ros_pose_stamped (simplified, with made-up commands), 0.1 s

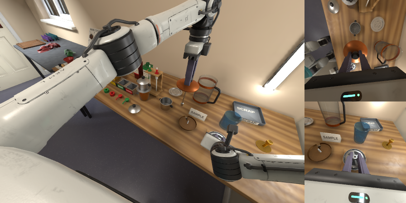R 492 -165 48, 73 -21 -65, -28 -96 0, 19. L 602 35 248, -1 -3 -100, 98 -18 0, 29. Base. Camera 146 31 531, 66 27 -70, 37 -93 0
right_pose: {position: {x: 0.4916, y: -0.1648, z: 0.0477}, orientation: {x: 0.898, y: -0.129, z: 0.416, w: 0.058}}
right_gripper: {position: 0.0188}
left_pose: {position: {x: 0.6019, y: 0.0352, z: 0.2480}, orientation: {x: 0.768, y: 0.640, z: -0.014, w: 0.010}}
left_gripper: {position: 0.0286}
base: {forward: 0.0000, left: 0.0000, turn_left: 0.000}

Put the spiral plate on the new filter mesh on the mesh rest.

right_pose: {position: {x: 0.4907, y: -0.1652, z: 0.0407}, orientation: {x: 0.898, y: -0.129, z: 0.416, w: 0.059}}
right_gripper: {position: 0.0079}
left_pose: {position: {x: 0.6017, y: 0.0351, z: 0.2484}, orientation: {x: 0.768, y: 0.640, z: -0.014, w: 0.010}}
left_gripper: {position: 0.0148}
